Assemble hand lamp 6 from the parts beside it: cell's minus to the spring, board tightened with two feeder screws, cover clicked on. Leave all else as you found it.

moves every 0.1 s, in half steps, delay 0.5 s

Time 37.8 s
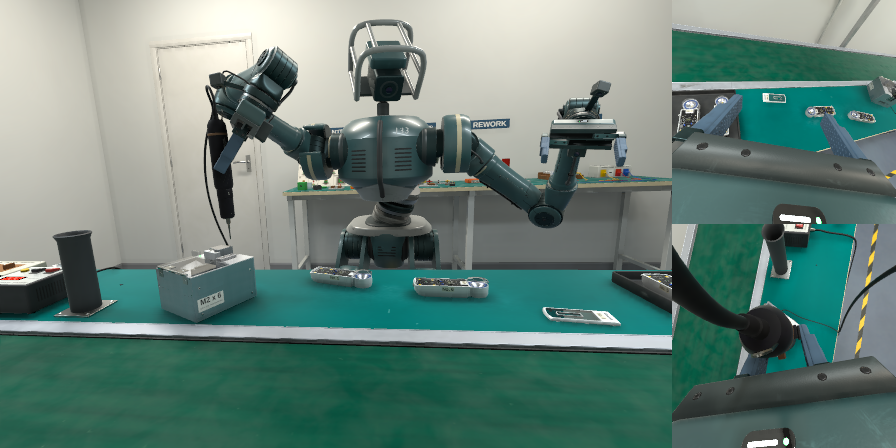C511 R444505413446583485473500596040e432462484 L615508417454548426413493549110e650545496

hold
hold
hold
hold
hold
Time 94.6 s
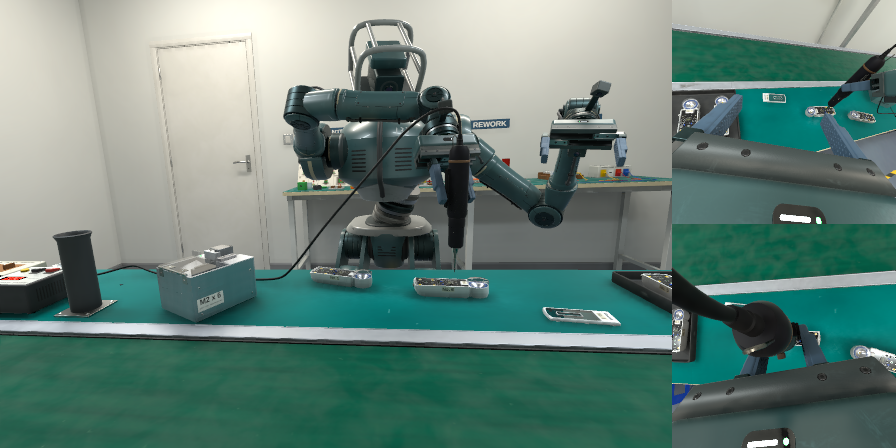C511 R553523402505582443400500492040e481472461 L615508417454548426413493549110e650545496

hold
hold
hold
hold
hold
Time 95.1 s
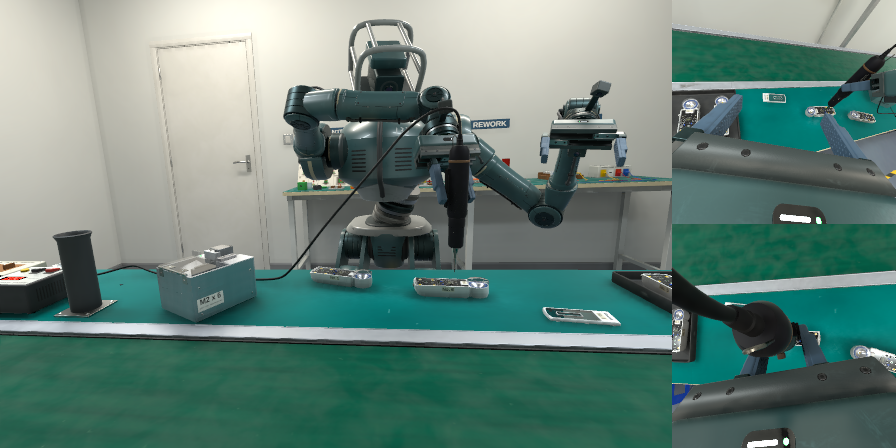C511 R553523402505582443400500492040e481472461 L615508417454548426413493549110e650545496

hold
hold
hold
hold
hold
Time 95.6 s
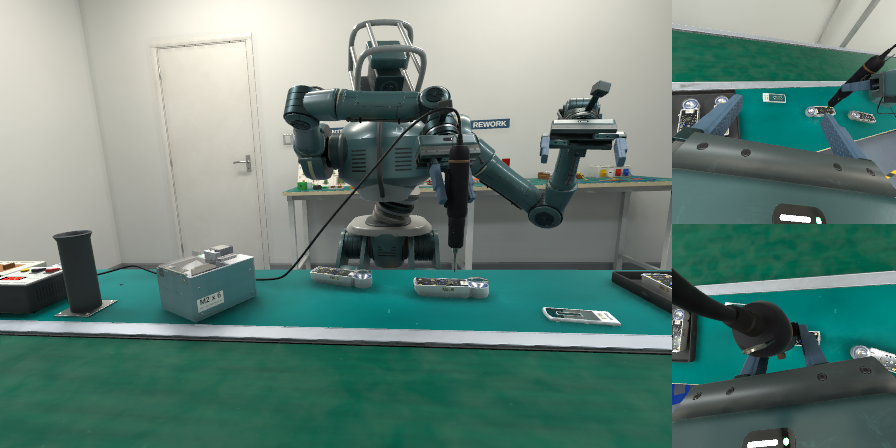C511 R553523402505582443400500492040e481472461 L615508417454548426413493549110e650545496

hold
hold
hold
hold
hold
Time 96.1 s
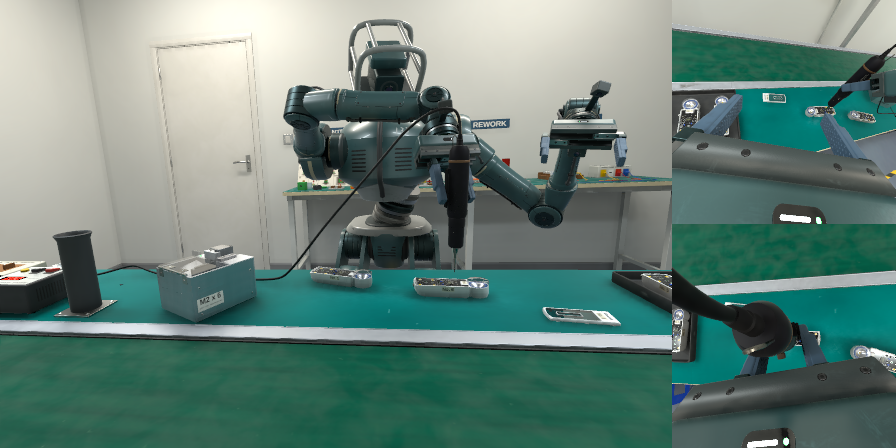C511 R553523402505582443400500492040e481472461 L615508417454548426413493549110e650545496

hold
hold
hold
hold
hold
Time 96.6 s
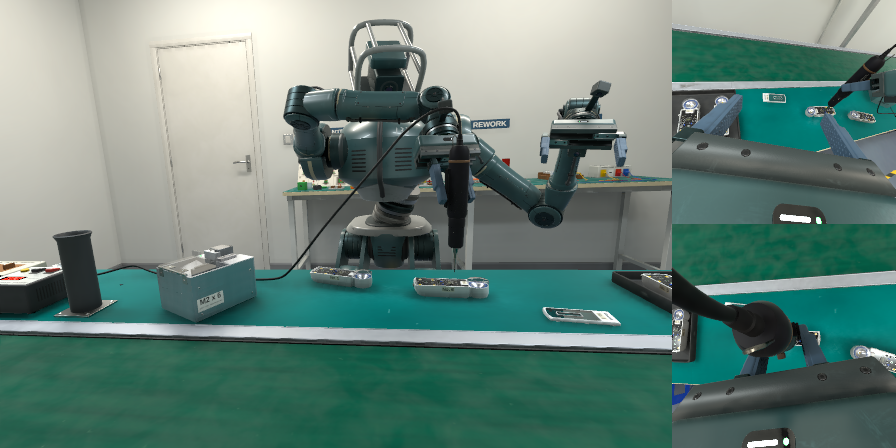C511 R553523402505582443400500492040e481472461 L615508417454548426413493549110e650545496

hold
hold
hold
hold
hold
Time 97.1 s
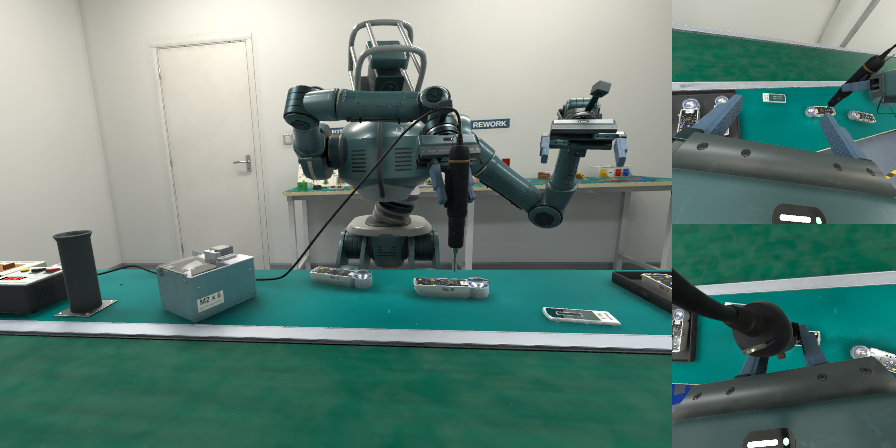C511 R553523402505582443400500492040e481472461 L615508417454548426413493549110e650545496

hold
hold
hold
hold
hold
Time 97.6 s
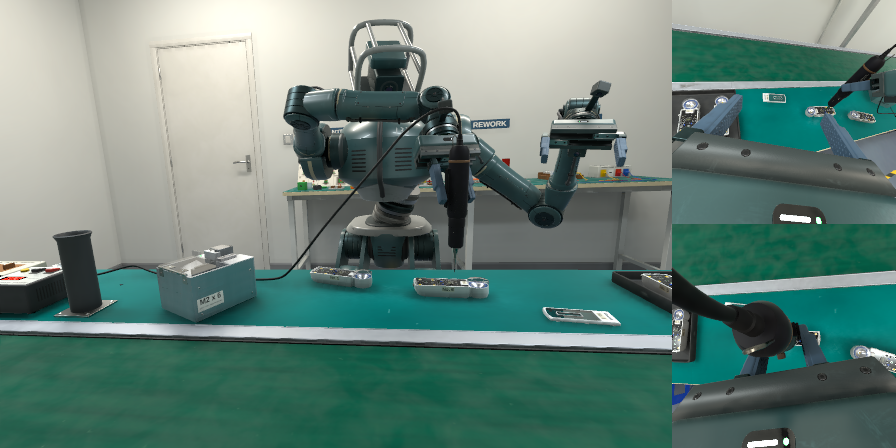C511 R553523402505582443400500492040e481472461 L615508417454548426413493549110e650545496

hold
hold
hold
hold
hold
